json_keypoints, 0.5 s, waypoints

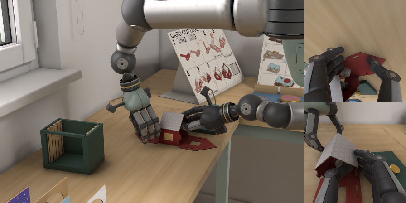R 507 -39 42, 90 15 -40, 22 -97 13, 0, tips 0 -6 144, 23 6 146, 0 8 147, -23 6 146. L 577 65 27, -24 -12 -96, 91 -38 -18, 57, tips 0 38 145, 23 -36 147, 0 -36 147, -23 -36 147. Base. Camera -248 1003 550, 61 -72 -32, -77 -64 -1
{"right": {"points": [398.6, -57.4, 90.2, 505.0, -29.6, 41.1, 509.4, -48.9, 43.7], "thumb": [0.0, -5.7, 144.1], "index": [23.0, 6.1, 146.0], "middle": [0.0, 8.3, 147.0], "ring": [-23.0, 6.3, 146.1]}, "left": {"points": [605.7, 80.1, 142.5, 611.6, 50.7, 20.1, 542.2, 79.9, 33.7], "thumb": [0.0, 38.2, 144.8], "index": [23.0, -36.2, 146.8], "middle": [0.0, -36.1, 146.7], "ring": [-23.0, -36.2, 146.9]}, "base": [0.0, 0.0, 0.000]}

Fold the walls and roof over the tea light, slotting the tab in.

{"right": {"points": [400.0, -57.5, 81.4, 506.0, -29.7, 31.6, 510.4, -49.0, 34.2], "thumb": [0.0, 12.4, 133.5], "index": [23.0, 1.2, 144.0], "middle": [0.0, -10.6, 137.8], "ring": [-23.0, 0.3, 144.1]}, "left": {"points": [604.6, 80.7, 135.1, 607.4, 52.9, 12.4, 539.0, 81.5, 27.7], "thumb": [0.0, 37.2, 144.9], "index": [23.0, -36.2, 146.9], "middle": [0.0, -36.4, 147.1], "ring": [-23.0, -35.2, 145.8]}, "base": [0.0, -0.1, 0.000]}
